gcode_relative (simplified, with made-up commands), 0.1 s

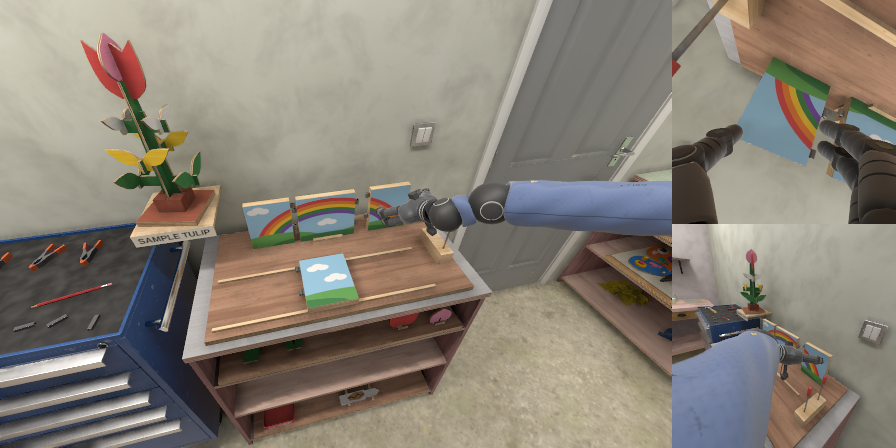R 837 -329 171, 87 8 -48, -26 91 -32, 100, tips 0 -66 177, 15 55 178, -15 57 178. Base. Head -9 39. Camera 140 -21 687, 77 -11 -63, -15 -99 0

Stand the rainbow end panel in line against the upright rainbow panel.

G91 G1 X-3.4 Y-0.1 Z4.8 A-2.8 B2.5 C1.6 S80.9
M100 (thumb) 0.0 2.8 0.0
M100 (index) 0.0 -2.7 0.0
M100 (middle) 0.0 -3.4 0.0
